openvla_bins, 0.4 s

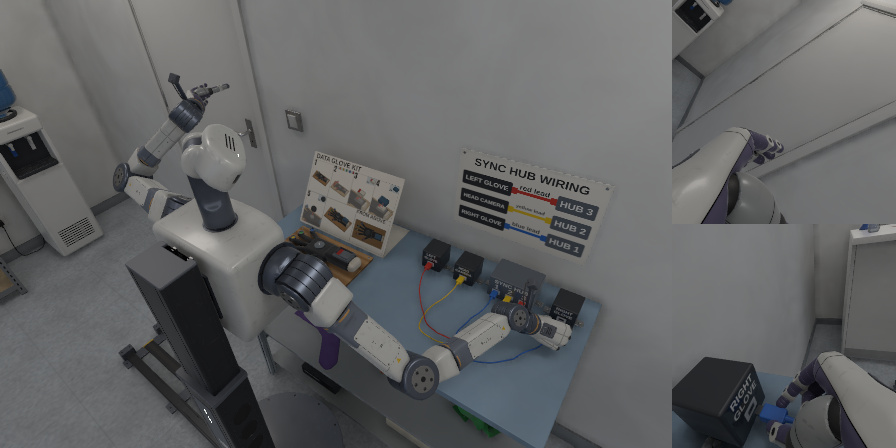R 639 299 1203, 50 19 85, 78 33 -53, 6, tips 16 32 124, 16 60 125, 7 45 63, -10 43 56, -22 42 51. L -395 -446 1359, 60 -56 57, 76 18 -63, 96, tips 15 12 123, 21 -106 124, 4 -106 125, -13 -107 122, -28 -104 102. Base. Camera 1068, -9 -78 -62

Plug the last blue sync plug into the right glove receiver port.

132 125 132 128 128 128 0 128 128 128 128 128 128 128 128 128 128 128 128 128 128 128 128 128 128 128 128 128 255 128 128 128 128 128 128 128 128 128 128 128 128 128 128 128 128 128 128
